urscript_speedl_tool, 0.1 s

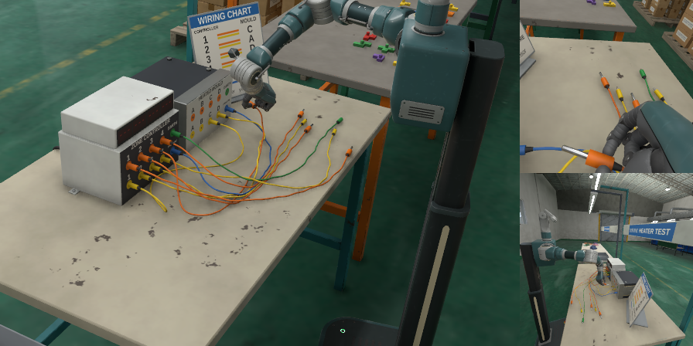R 50 985 1969, -26 91 32, 84 4 55, 4, tips 18 32 107, 19 57 109, 6 45 63, -10 42 56, -22 42 51. Base. Camera 1948, 4 53 85, 100 -7 0

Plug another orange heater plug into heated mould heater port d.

speedl(in_tool([0.094, -0.023, -0.003, 0.49, -0.06, -0.90]), a=5)
rq_move(255)
set_thumb([0.000, 0.000, 0.000])
set_index([0.000, 0.000, 0.000])
set_middle([0.000, 0.000, 0.000])
set_ring([0.000, 0.000, 0.000])
set_little([0.000, 0.000, 0.000])
set_base([0.000, 0.000, 0.00])
